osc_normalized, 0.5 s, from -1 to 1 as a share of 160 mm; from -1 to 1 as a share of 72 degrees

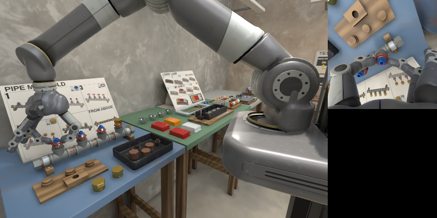R 684 221 938, 0 0 -100, 79 62 0, 29, tips 0 -28 158, 30 113 166, 0 24 160, -30 113 166. Base. Camera 119 510 1199, 45 -85 -27, -88 -47 -1

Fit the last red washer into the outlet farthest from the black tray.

[0.000, 0.000, -0.023, 0.000, 0.000, 0.000, 0.54, 0.000, -0.034, 0.004, 0.000, 0.000, 0.000, 0.000, 0.037, 0.004, 0.000, 0.000, 0.000, 0.000, 0.000, 0.000]
